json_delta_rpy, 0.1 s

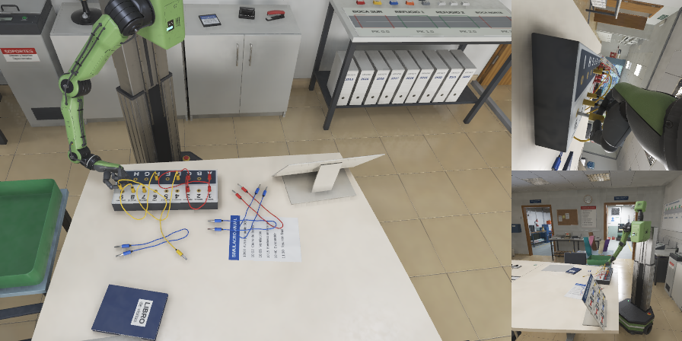R 215 -460 99, 82 -40 -41, 48 87 12, 1, tips 17 37 105, 18 60 107, 6 45 63, -10 44 56. Base. Camera 1118 -902 1358, -33 55 -77, 80 60 8

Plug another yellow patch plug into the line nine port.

{"arm": {"position": {"x": -0.6, "y": -0.3, "z": -2.3}, "rotation": {"roll": 0.3, "pitch": 0.0, "yaw": -0.4}, "grip": 0.00}}
